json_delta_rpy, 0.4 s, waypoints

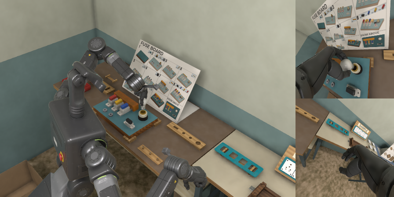R 360 -416 171, 0 0 -100, 100 0 0, 28, tips 15 25 125, 24 68 125, 7 68 125, -10 41 66, -21 39 59. L 444 181 166, 1 -1 -100, -62 -79 0, 37, tips 15 -20 124, 24 -72 125, 6 -72 125, -10 -42 56, -22 -42 51. Base. Camera -204 -1044 1272, 38 69 -62, 88 -48 1

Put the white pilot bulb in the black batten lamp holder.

{"right": {"position": {"x": 0.4, "y": -0.2, "z": -0.1}, "thumb": {"thumb_x": 0.1, "thumb_y": 0.1, "thumb_z": 0.0}, "index": {"index_x": -0.2, "index_y": 0.4, "index_z": 0.5}, "middle": {"middle_x": 0.0, "middle_y": 0.2, "middle_z": 0.1}, "little": {"little_x": 0.2, "little_y": -0.1, "little_z": 0.0}}, "left": {"position": {"x": -0.2, "y": 0.3, "z": -11.8}, "rotation": {"roll": 0.2, "pitch": 0.2, "yaw": 0.1}, "grip": 0.23, "thumb": {"thumb_x": 1.6, "thumb_y": -14.7, "thumb_z": -2.6}, "index": {"index_x": -0.8, "index_y": 7.2, "index_z": -1.3}, "middle": {"middle_x": -0.5, "middle_y": 7.3, "middle_z": -2.1}, "ring": {"ring_x": -0.4, "ring_y": 0.5, "ring_z": 0.6}, "little": {"little_x": 0.6, "little_y": -0.1, "little_z": 0.6}}, "base": {"forward": 0.0, "left": 0.2, "turn_left": 0.0}}
